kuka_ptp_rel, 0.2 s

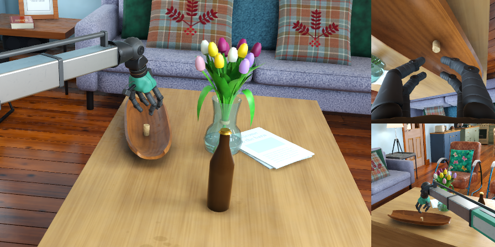R joints -15 182 205 0 -68 -90, 976 249 122, 36 10 -93, -26 97 0, 30, tips 19 -23 147, 18 23 147, -18 23 147, -18 -23 147. Torso joints 420. Camera 14 -1040 751, 61 69 -39, 76 -64 6

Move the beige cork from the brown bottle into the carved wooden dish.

GRIP(30.0)
SET_torso({t1 19.8})
